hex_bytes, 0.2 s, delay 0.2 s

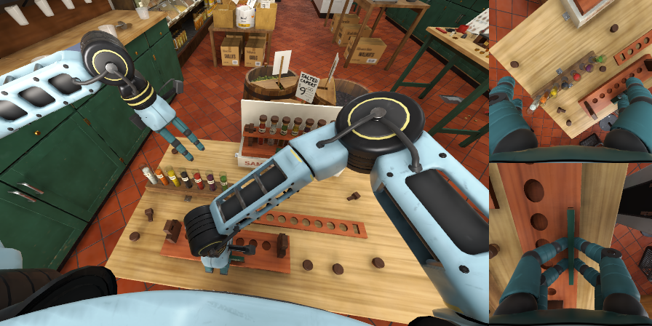R -62 540 89, 3 100 -2, -12 -2 -99, 1, tips 19 -8 130, 19 9 131, -19 9 130, -19 -8 131. L -179 337 340, 22 97 12, 72 -8 -69, 112, tips 19 82 121, 19 -82 121, -19 -82 121, -19 81 121. Base. Head 7 52. Camera 589, 0 79 61, 100 0 0

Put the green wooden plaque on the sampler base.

806801832800800800FFF800800800800800800800800800800800800800800800800800800000800800800800800800800800800800800800800800800800800
